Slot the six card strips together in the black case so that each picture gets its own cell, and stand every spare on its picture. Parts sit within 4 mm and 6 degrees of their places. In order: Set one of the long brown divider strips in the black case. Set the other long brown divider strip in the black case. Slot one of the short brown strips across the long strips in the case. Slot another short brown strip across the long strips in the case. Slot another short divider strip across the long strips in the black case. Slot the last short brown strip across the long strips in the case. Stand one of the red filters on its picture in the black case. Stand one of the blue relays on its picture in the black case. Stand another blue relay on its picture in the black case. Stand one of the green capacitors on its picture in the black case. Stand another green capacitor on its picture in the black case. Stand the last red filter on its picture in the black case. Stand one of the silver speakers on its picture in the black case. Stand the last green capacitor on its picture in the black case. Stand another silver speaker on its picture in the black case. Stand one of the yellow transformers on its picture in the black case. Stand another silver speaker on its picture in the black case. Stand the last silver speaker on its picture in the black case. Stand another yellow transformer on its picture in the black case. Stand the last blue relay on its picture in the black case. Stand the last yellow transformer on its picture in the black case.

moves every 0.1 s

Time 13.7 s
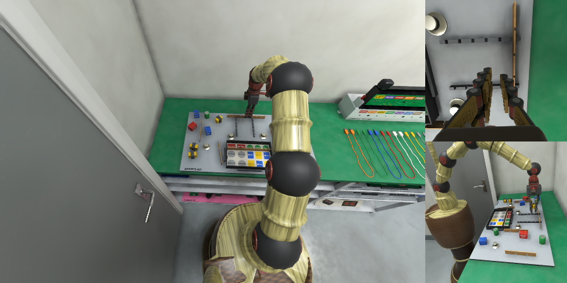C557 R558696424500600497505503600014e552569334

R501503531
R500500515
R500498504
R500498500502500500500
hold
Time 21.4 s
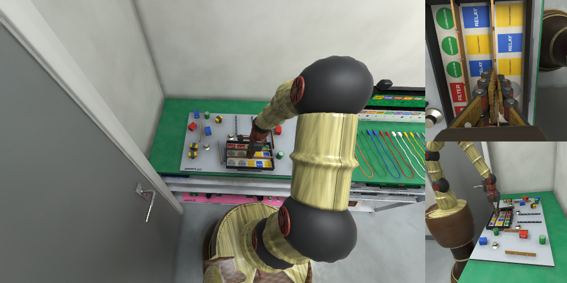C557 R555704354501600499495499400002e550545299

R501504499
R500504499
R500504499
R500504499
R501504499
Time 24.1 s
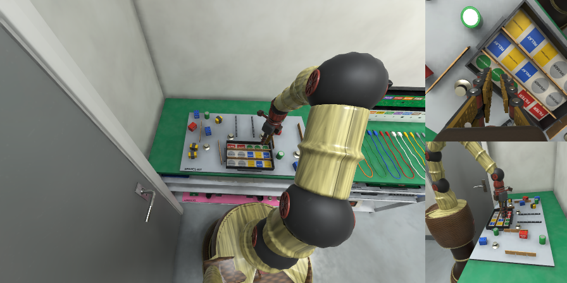C557 R576694372500600499421499438014e560546304

R542505535501548499500
R537506532501543499500
R530505526501536499500
R520503517501523499500
R509501508501512499500
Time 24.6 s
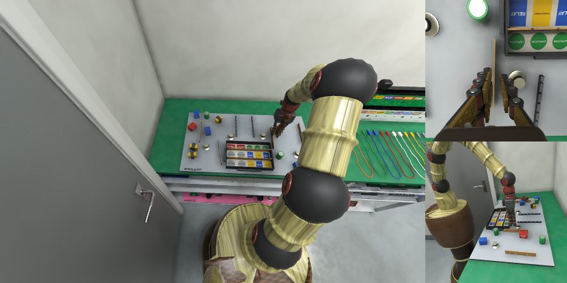C557 R594698387499600499400499504014e569555314

R502499502
R500498499500501499500
R499498499500500499500
hold
hold
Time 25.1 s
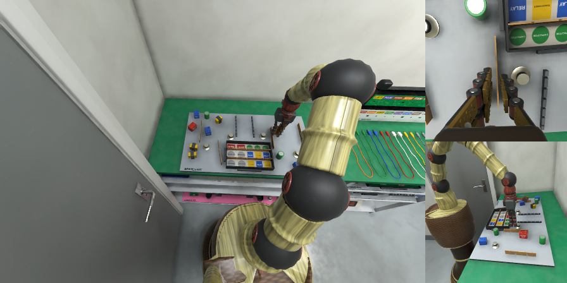C557 R595698389501600499400501509014e569556315

hold
hold
R499498498
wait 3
R499505499
R498512499
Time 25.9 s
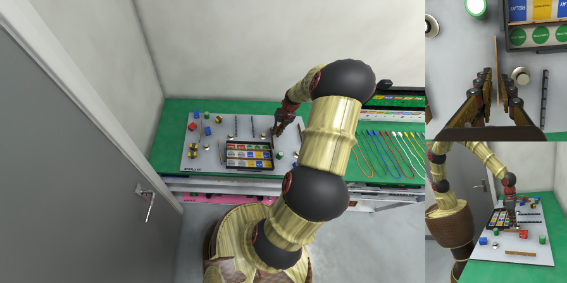C557 R595699389501600499400501509014e570556316

R498521498
R499524499
R499518498
R500506499500500500486
R500500499
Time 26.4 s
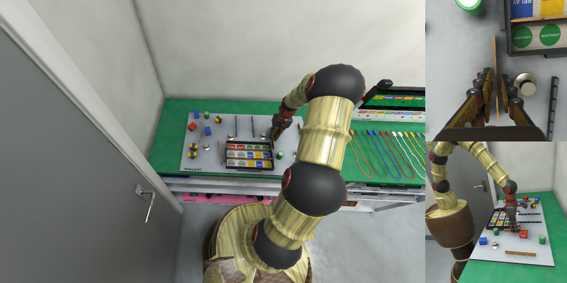C557 R594709388500600499400500509014e571562320

R499500499
R499500499
hold
hold
hold
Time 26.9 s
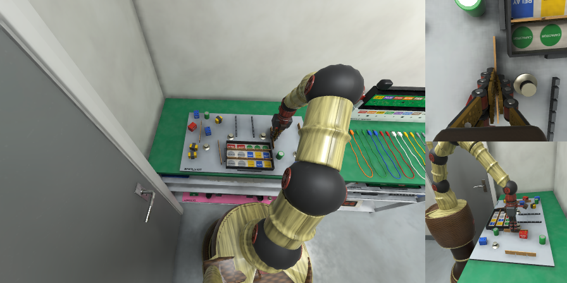C557 R595709388500600499400500509002e571562320

hold
hold
R499495499
R499490499
R499480499
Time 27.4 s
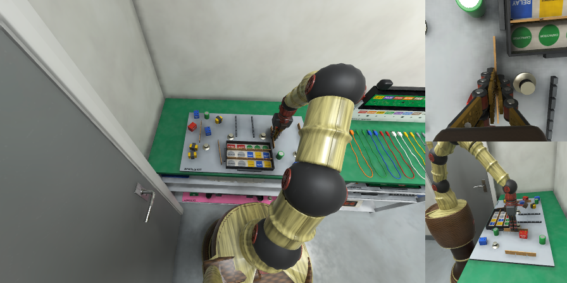C557 R594707388500600498400500509002e571561320

R499470499
R499463498500499500500
R497463496500496501500
R493472494500486500500
R488482492500475500500
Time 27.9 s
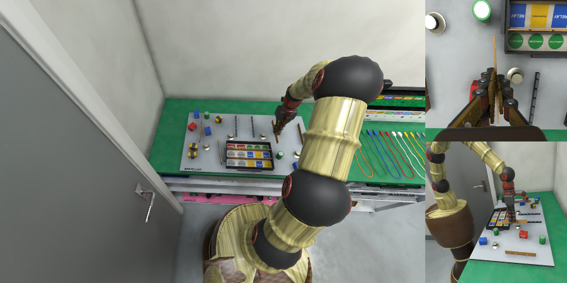C557 R593691387500600499400500494002e568552312

R482493489500464500500
R478496487501457500500
R476498484501453500500
R476498484501451501500
R476499484500451501500
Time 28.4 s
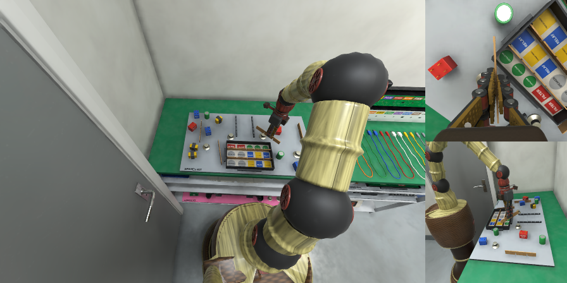C557 R581690380500600501437500423002e562547306

R477499485500451501500
R477499484500451501500
R477499484500451501500
R477499484500451501500
R477498485500451501500
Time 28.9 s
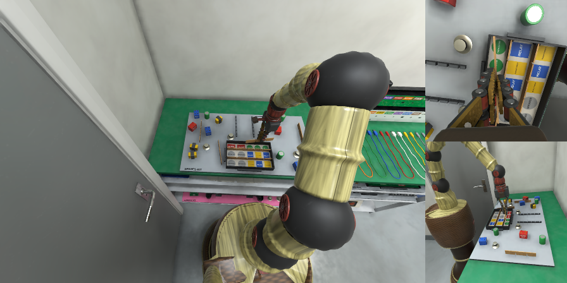C557 R569690372498600500522500402002e557544301

R477498484499451501500
R477498484499451501500
R477500484499451501500
R477501485500452500500
R479504485500454500500
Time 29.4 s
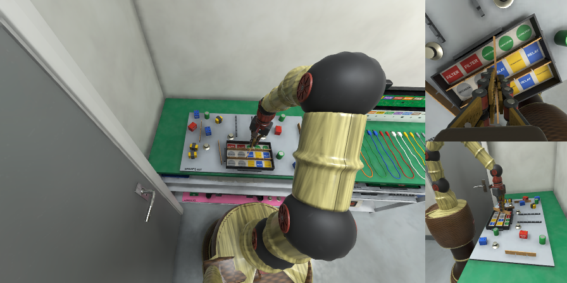C557 R557690365499600497590500457002e552542297

R481508487499459501500
R487513490499470501500
R493516494500482500500
R497512497500492500500
R499505499
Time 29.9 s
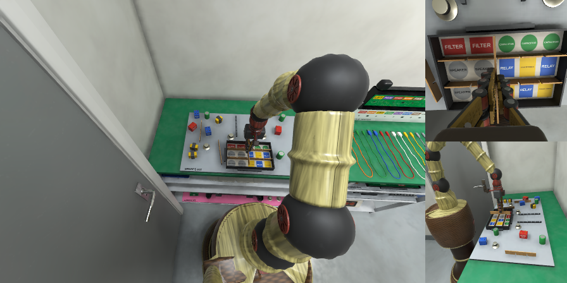C557 R552697361500600496600500495002e549544299

hold
R501499499
R501499499500500500500
hold
hold
R500498499
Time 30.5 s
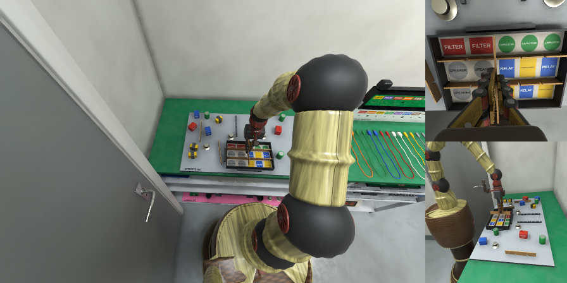C557 R552698361500600495600500495002e549545300

R501498499
hold
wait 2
R501500499
R501502499
R501504499
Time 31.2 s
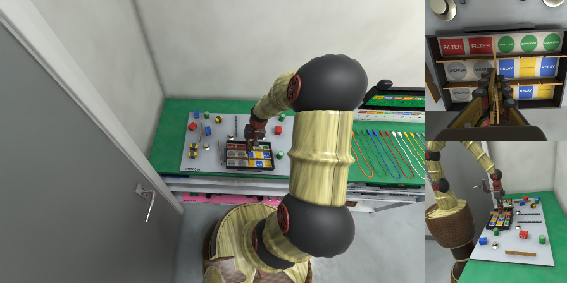C557 R552698361500600495600500495002e549545300

R501504499
R500503500
R500501501
R500501501
R501501499502500500500
